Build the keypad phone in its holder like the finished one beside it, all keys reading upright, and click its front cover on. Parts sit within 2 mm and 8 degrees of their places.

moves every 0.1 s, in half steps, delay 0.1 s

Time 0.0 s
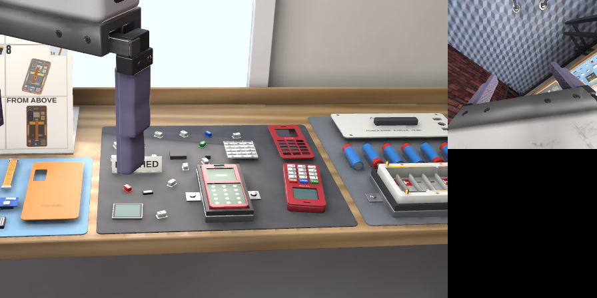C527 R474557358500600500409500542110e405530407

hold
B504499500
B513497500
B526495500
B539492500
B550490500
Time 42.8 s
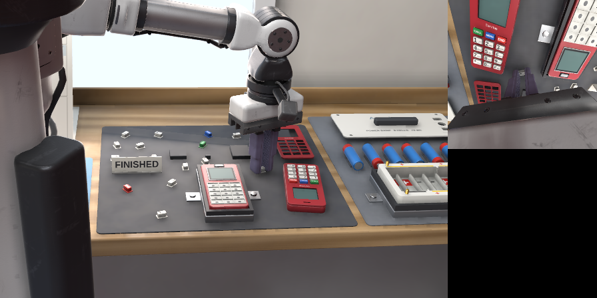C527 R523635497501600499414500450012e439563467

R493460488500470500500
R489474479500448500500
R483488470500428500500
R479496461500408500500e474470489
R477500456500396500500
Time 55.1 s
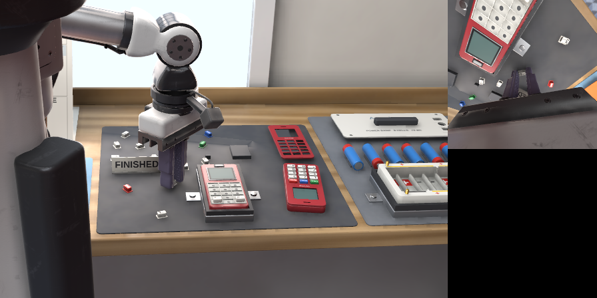C527 R488637483500600500444500417012e404559454

hold
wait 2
R500478500
R502458499500496500500
R507450495500482500500
R512458488500460500500
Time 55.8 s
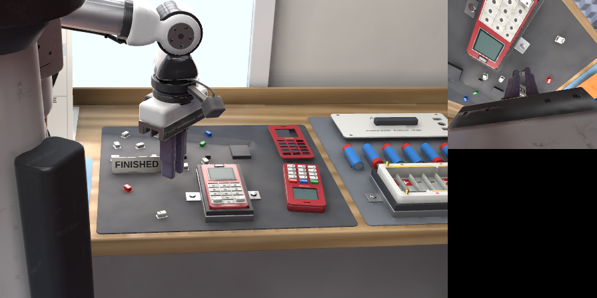C527 R488630483500600500449500414012e404556453

R522474480500432500500
R532488473500406500500
R537498469500390500500
R539500468500384500500
R540500466501382497500
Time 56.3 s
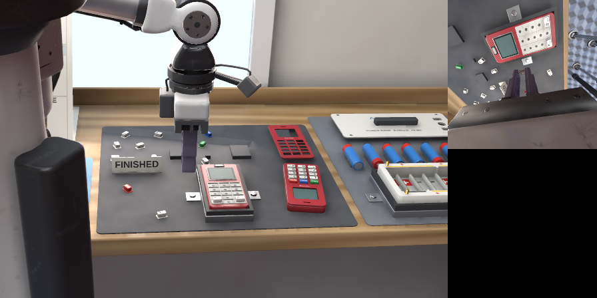C527 R495627477500600500518500402012e408551455

R540500466502380499500
R540500466500378500500
R538500466497380499500
R535504470499388498500
R532506473500400500500
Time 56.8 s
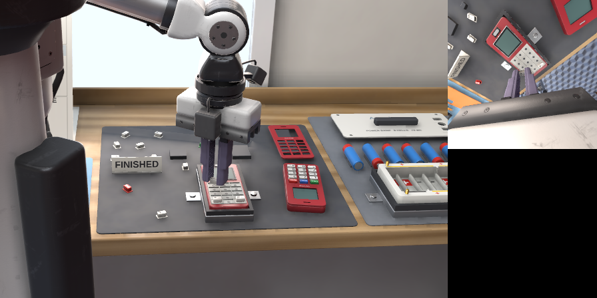C527 R506627467501600500597499477012e419544458

R524506479500426500500
R514506487500454500500
R506508493500478500500
R503512497
R500512500
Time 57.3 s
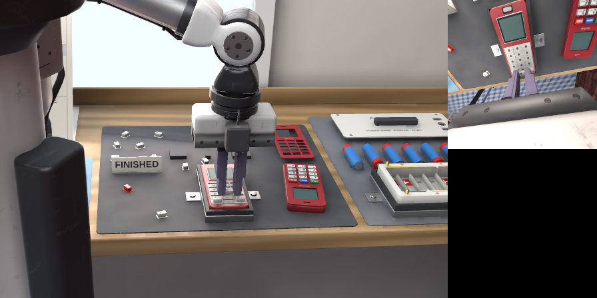C527 R509629464500600500599500515012e423542459

R500508500
R500504500
R500502500
hold
hold
hold
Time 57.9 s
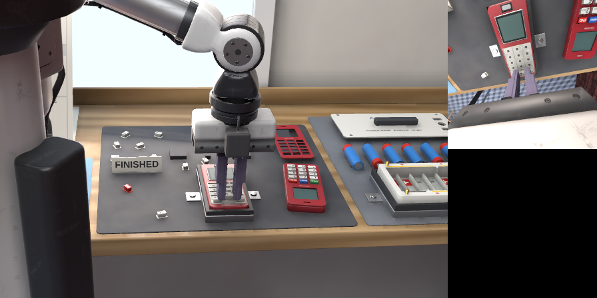C527 R509630464500600500599500515012e424543460

R500500500500500500508
hold
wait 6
R500492500500500500495
R500484500500502500500
R498482505500512500500
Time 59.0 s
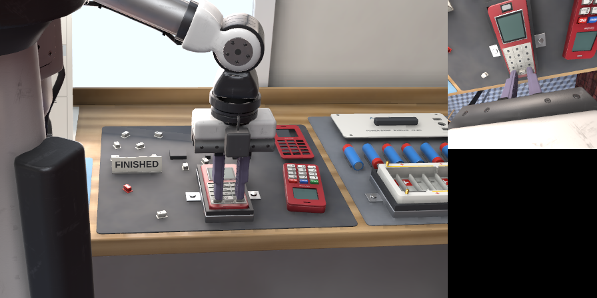C527 R509630464500600500599500515020e424542459

R494486511500526500500
R490492517499548498500e482516499
R486496523497568499500e478524501
R483498531500588500500e483528501
R482500538500602500500
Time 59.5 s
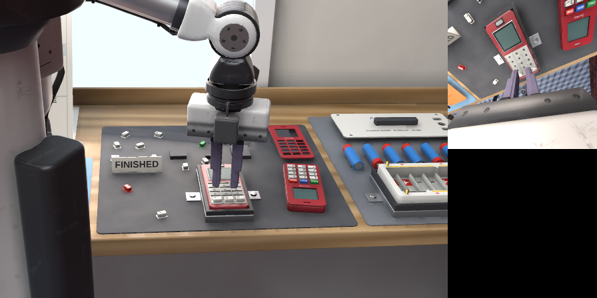C527 R507626467501600499598499483015e420544459

R479500542500612500500
R479500542500614500500
R478502540500614500500
R478502540500614500500
R479500542500614500500
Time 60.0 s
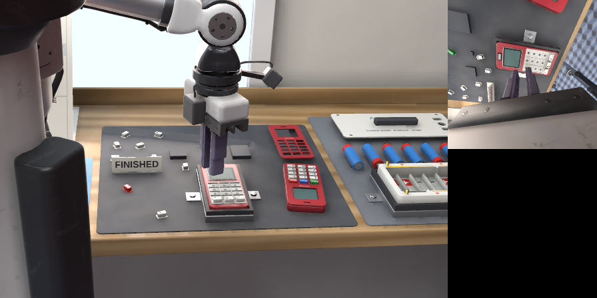C527 R502627479500600499532499405015e415552459

R479500542502616499500
R479500542502616499500
R479500542500614500500
R478500540500612500500
R479502537500606500500
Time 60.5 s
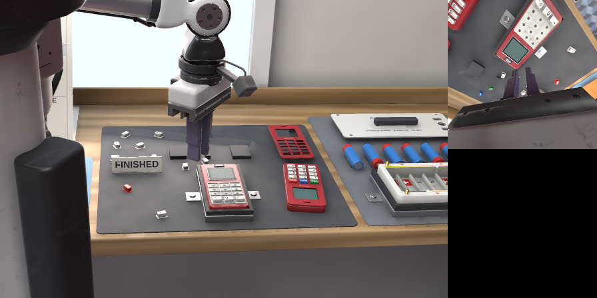C527 R497626488500600499444500417015e412556458

R481510532500592500500
R487522525500574500500
R491536519502552499500
R494544511502532499500
R498538505500516500500
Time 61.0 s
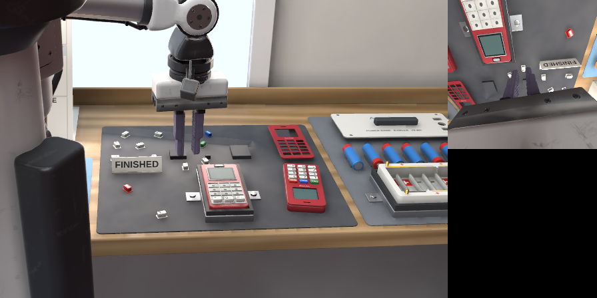C527 R492632497501600500402501480015e411562458

R500526500
R500512500
R500504500
hold
hold
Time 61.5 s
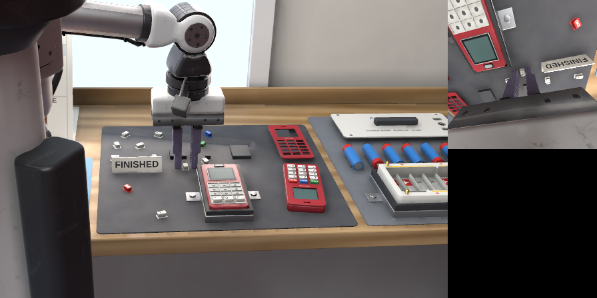C527 R492637497501600499401501484015e411564459

R500500500500500500492
hold
hold
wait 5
R500478500500498500500
R501458497500494500500
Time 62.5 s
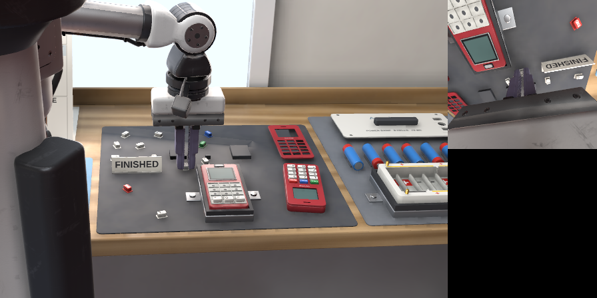C527 R492636497501600499401501484007e411563459

R508450483500476500500
R515460465500452500500
R523474447500422500500
R527490432500402500500e502486499
R531496426500392500500
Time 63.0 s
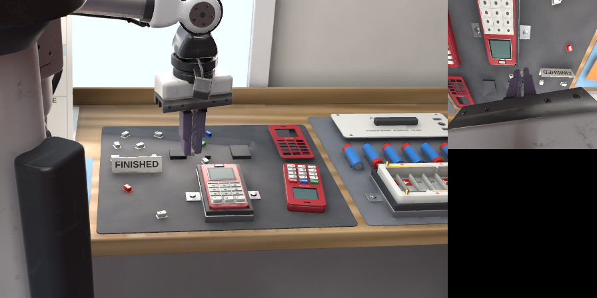C527 R496627489501600500417500445007e411557458

R533500425500390500500
R531504426499390498500
R530506428499396498500
R522506445499418498500
R515506463498444501500
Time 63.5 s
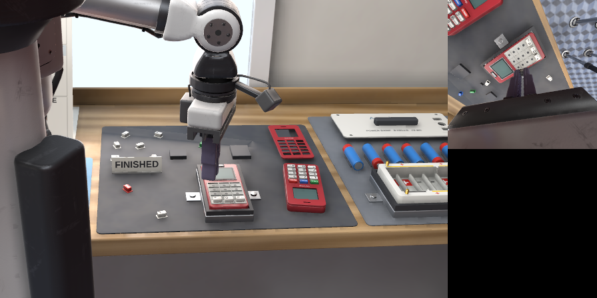C527 R504627470501600500495501400007e415553459

R507510482498472501500
R503512492
R500512500
R500508500
hold
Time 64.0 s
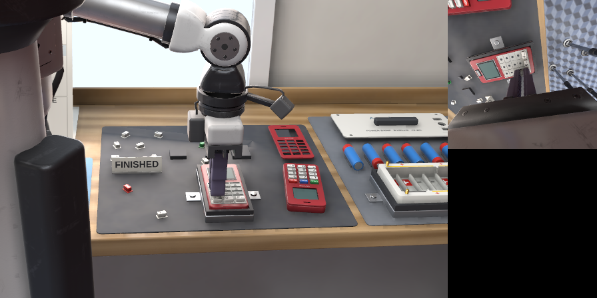C527 R505630466501600500513500401007e416553460

hold
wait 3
R500500500500498500508
hold
R500500500500500500500
hold
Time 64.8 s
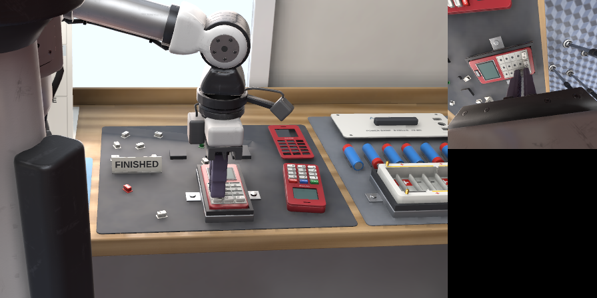C527 R505630466501600500514500401007e416553460

hold
hold
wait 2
R500486500500500500505
R495472504500506500500
R476468519500526500500
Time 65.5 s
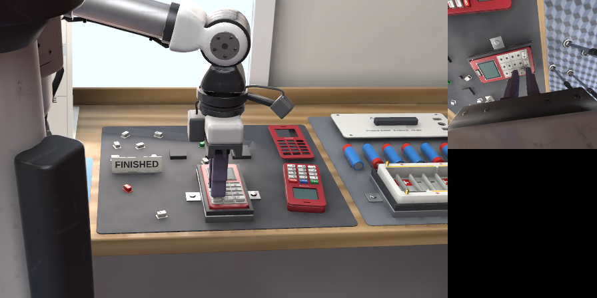C527 R505627466500600500512500401015e416552459

R454472539500550500500
R431484558500576500500
R414494569500594500500
R406500575500602500500
R404500576500604500500
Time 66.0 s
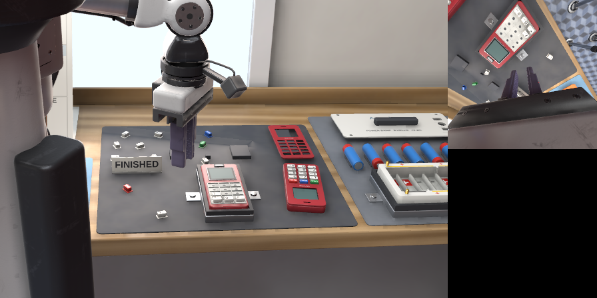C527 R487623481501600500447500415020e401554452

R406508575500606500500
R404518576501608502500
R415520567501594502500
R437512551503570501500
R463520531502542499500
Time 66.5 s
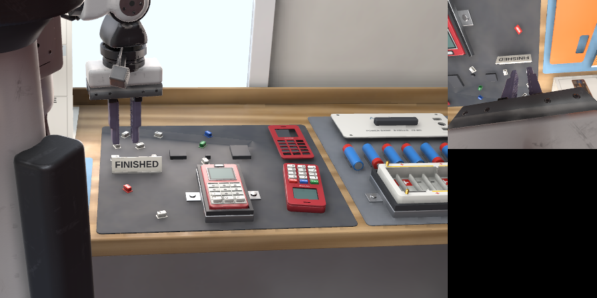C527 R465627499501600500402501482020e392560445

R484546513500520500500
R497556503
R502542499501500502500
R501522497
hold
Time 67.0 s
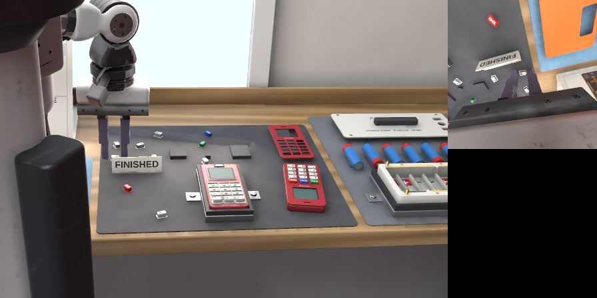C527 R463636501500600500400500490020e392565446

R500502500
hold
hold
R500500500500500500490
hold
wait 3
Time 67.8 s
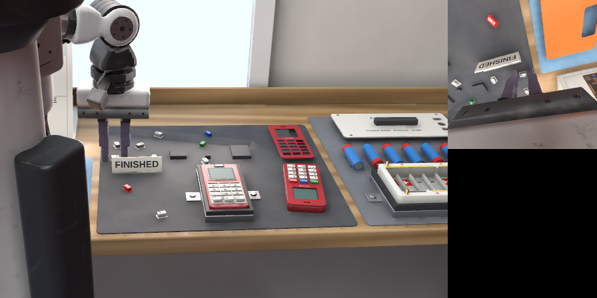C527 R463637500500600500400500490012e392565446

hold
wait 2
R500472500
R502444499500498500500e498480496
R507436497500486500500
R516448491500472500500
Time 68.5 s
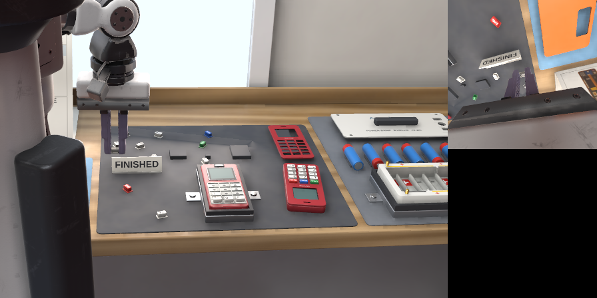C527 R463629500500600500401500489012e392562445

R528466484500452500500
R537484475500432500500
R549496468499410498500
R559500464499394498500
R562500462500386500500
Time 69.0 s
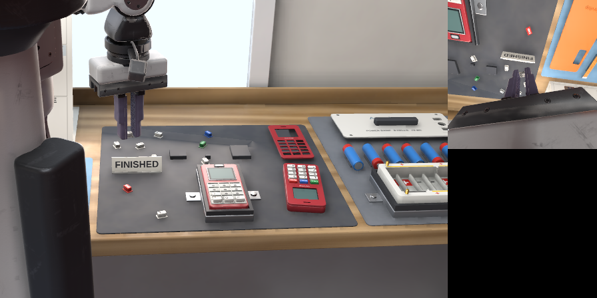C527 R472623494501600500423501436012e396557448

R564500462500384500500
R563500460502382499500
R563500460500382500500
R563500460499384498500
R563500460499384498500
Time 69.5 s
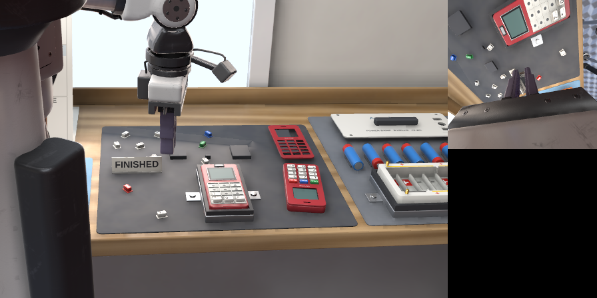C527 R489623484500600500516500401012e406551454

R563500460499382498500
R561498461500382500500
R562500462500386500500
R559500464500392500500
R551508467499406498500
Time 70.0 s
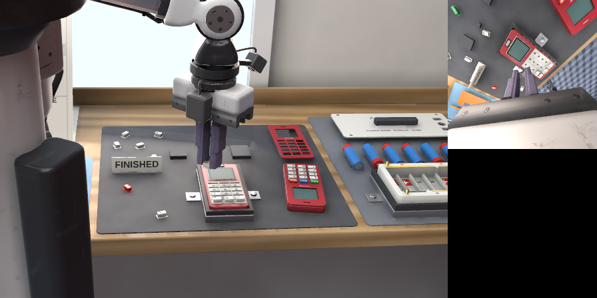C527 R505624474500600500593500463012e419544459

R539514475499424498500
R528524484499446498500
R516528491500468500500
R508526494500484500500
R503518497
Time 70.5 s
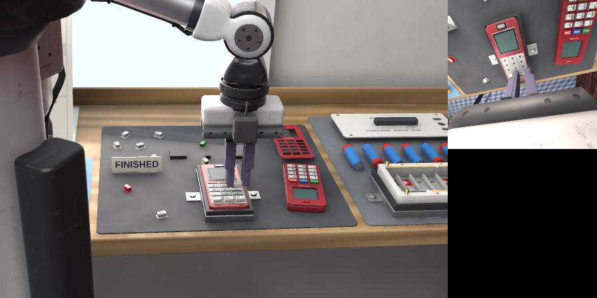C527 R513629469500600500599500514012e426544461

R500512500
R498508501
hold
hold
R502502499
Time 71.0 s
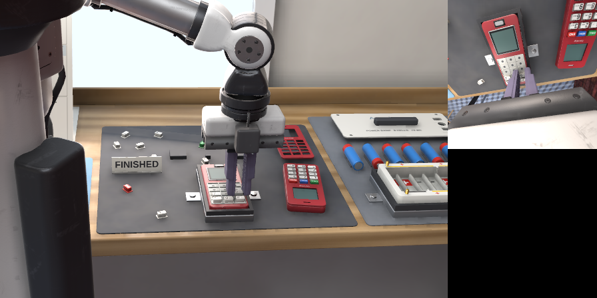C527 R513631468501600500599499516012e427545461

R501502497
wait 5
R500500500500500500508
hold
hold
hold
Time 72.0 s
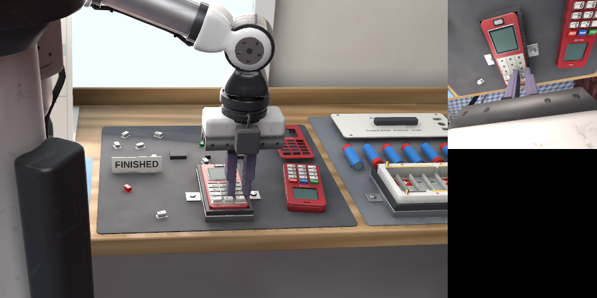C527 R513631468501600500599500515012e427545461

hold
hold
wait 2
R500490500
R499480503500504500500
R491476510500518500500
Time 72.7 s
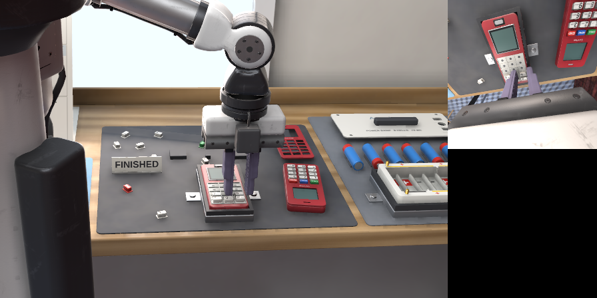C527 R513629468501600500599500514020e426544461

R481480521500536500500
R464490537500560500500
R453496553500584500500
R444500561500600500500
R441500565500610500500
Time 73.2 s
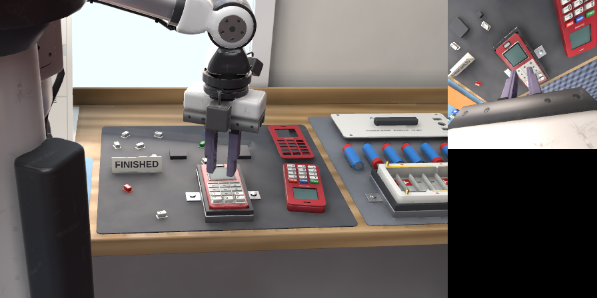C527 R505626477501600500594499466020e420546459

R439500565500612500500
R438500568500614500500
R438500568500614500500
R438500568500614500500
R439502565500612500500
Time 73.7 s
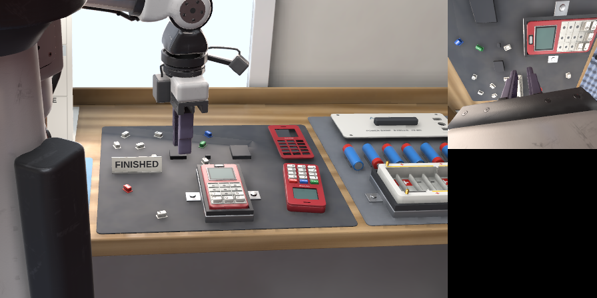C527 R489626495501600499522499402020e409553456

R440502567502612499500
R442506564502608499500
R448514557503598501500
R460530543501576502500
R473542529500550500500
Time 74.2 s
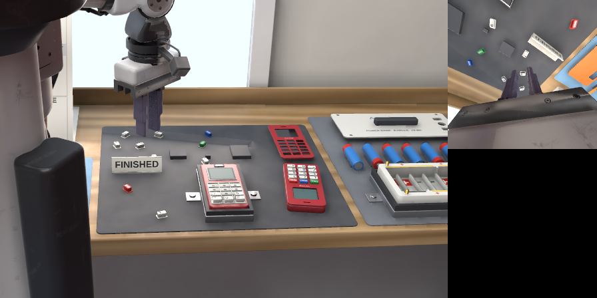C527 R474630512501600500431500428020e404560454

R487542514500528500500
R495532504
R500518500
hold
hold
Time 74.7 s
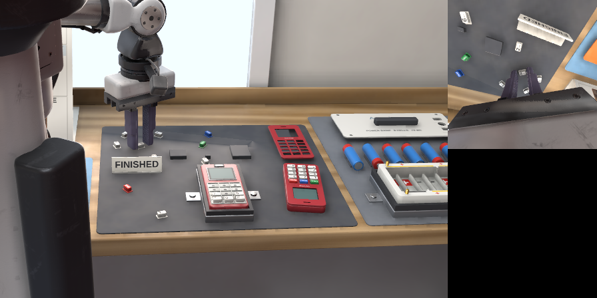C527 R472637513501600500423500437020e404564455

R500500500
R500500500500500500490
hold
hold
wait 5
R500472500
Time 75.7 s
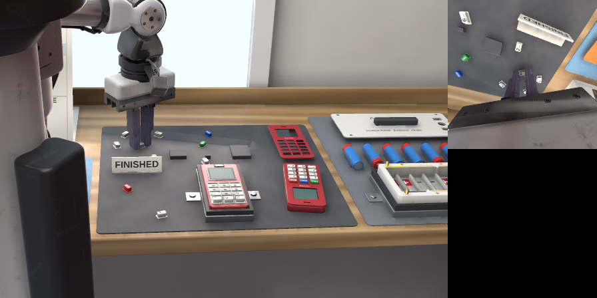C527 R472637513501600500423500437012e404564455

R502446499500496500500
R509436490500482500500
R517448480500466500500
R532468462500440500500
R543484449502416499500e498484496
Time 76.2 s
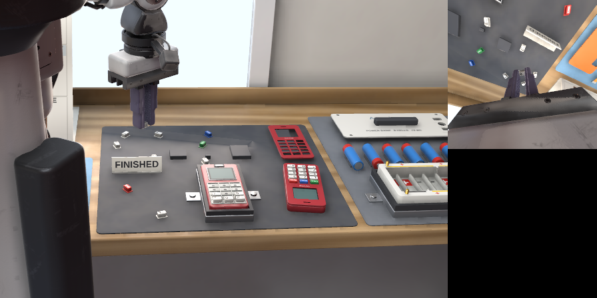C527 R475624509501600500440500420012e404557454

R551496437502398499500e504484500
R554500433499390498500
R555500431499388498500
R555500431499388498500
R555498431500386500500
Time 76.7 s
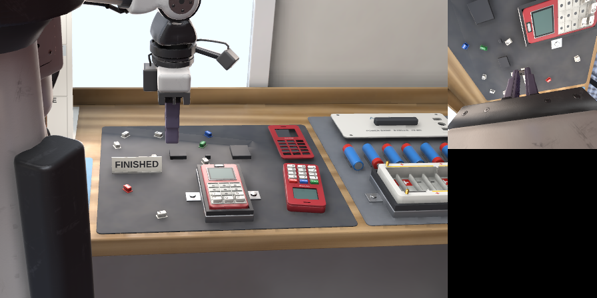C527 R489624492501600501531501405012e407551454

R559500429499382498500
R559500429499382498500
R558500427499382498500
R552504434497392499500
R546512441497404499500
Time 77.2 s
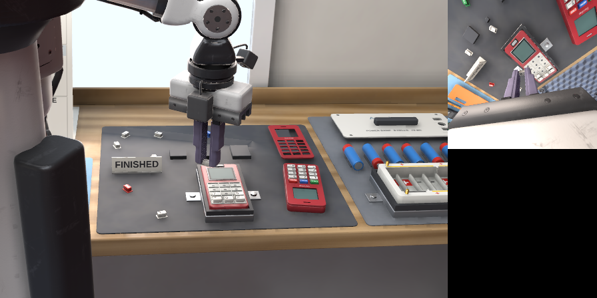C527 R502624475500600501595500468012e415545457

R534518457499428498500
R521522473500454500500
R510522487500478500500
R505518496500492500500
R500512500
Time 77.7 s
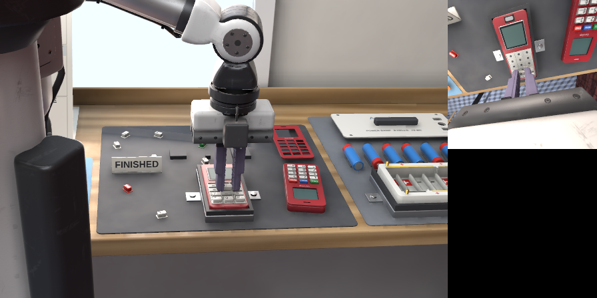C527 R509629467500600500599500514012e423542459

R501508502
hold
R500502500
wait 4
R499500498
hold
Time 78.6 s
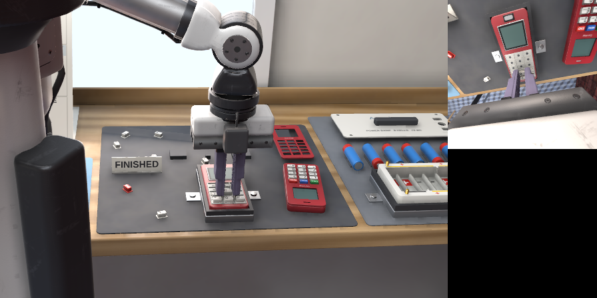C527 R509630467500600500599500514012e423543460

hold
hold
hold
hold
hold
R501500502
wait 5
R500500500500500500508
hold
hold
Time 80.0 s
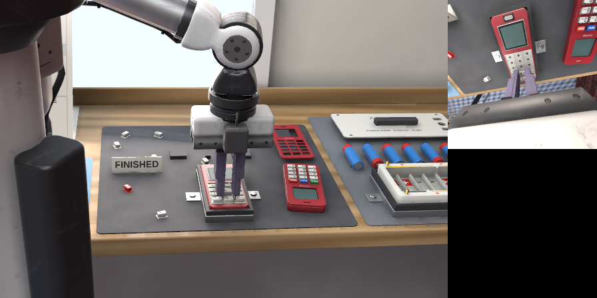C527 R509630467500600500599500514012e423543460

hold
hold
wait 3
R500492500
R498484505
R489482524500506500500
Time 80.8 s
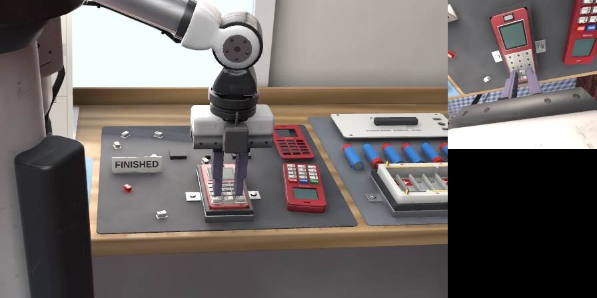C527 R509629467500600500599500514020e423542459

R475486548500514500500
R460492578498522501500
R446496603500530500500
R439500617500534500500
R436502621500536500500
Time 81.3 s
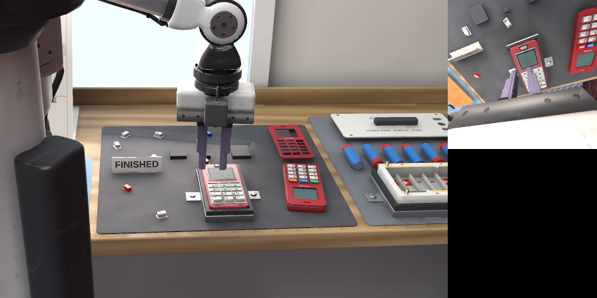C527 R500626485501600500600499496020e416546457

R437500623500536500500
R439502622500534500500
R441510617500534500500
R446522608503532501500
R459536583503524501500
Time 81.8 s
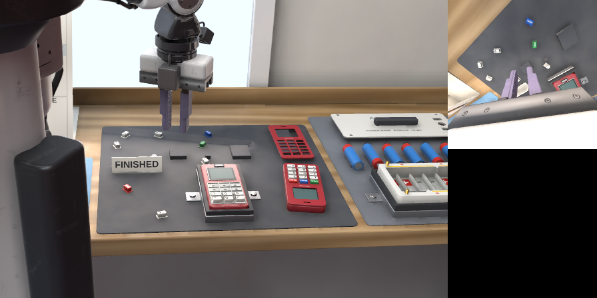C527 R485627513501600499595499469020e415553459

R475544552503516501500
R489540524
R497526508
R501512502
R502504499500500500500
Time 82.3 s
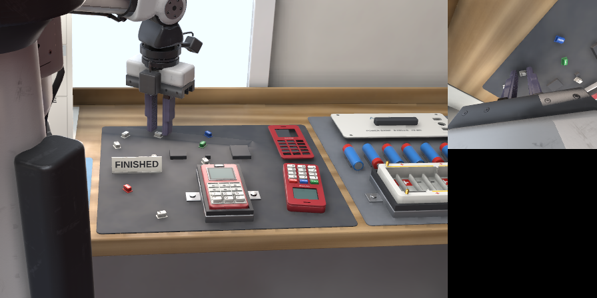C527 R479636526501600500590499457020e418560461

hold
hold
R500500500500500500490
hold
hold
hold
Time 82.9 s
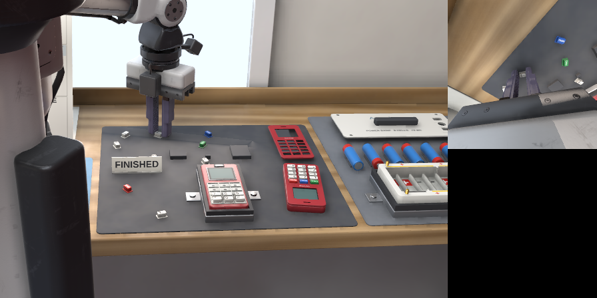C527 R479637526501600500590499457012e418560462

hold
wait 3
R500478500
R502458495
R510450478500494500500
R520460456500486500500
